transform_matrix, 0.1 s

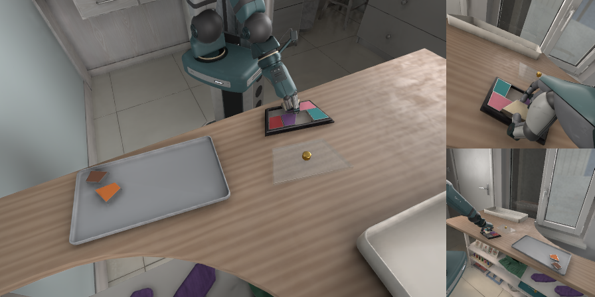R 199 414 25, -23 23 -95, 72 70 0, 17, tips 17 24 107, 17 68 108, 6 44 67. Base. Camera 735 601 530, -46 -42 -78, -58 81 -9
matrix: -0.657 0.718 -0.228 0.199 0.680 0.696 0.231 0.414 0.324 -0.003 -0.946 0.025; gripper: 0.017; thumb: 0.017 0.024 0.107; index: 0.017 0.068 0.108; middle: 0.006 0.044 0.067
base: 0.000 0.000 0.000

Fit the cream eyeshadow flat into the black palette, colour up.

matrix: -0.633 0.736 -0.238 0.199 0.694 0.677 0.245 0.413 0.341 -0.010 -0.940 0.023; gripper: 0.002; thumb: 0.017 0.026 0.105; index: 0.018 0.064 0.107; middle: 0.006 0.044 0.066
